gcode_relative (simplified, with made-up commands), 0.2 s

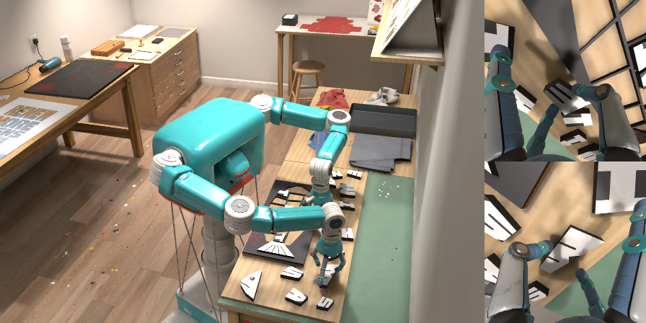R 576 -85 62, -1 -1 -100, 97 23 -1, 48, tips 0 -31 124, 96 0 108, 0 30 124, -94 0 111. L 435 111 81, 4 2 -100, -85 -52 -4, 29, tips 0 21 123, 87 0 116, 0 -21 123, -87 0 116. Base. Camera 1082 -1125 1212, -54 65 -54, 79 61 -4

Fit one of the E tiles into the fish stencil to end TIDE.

T2 G91 G1 X-29.3 Y-40.9 Z-0.7 A0.5 B-1.0 C0.4 S14.7
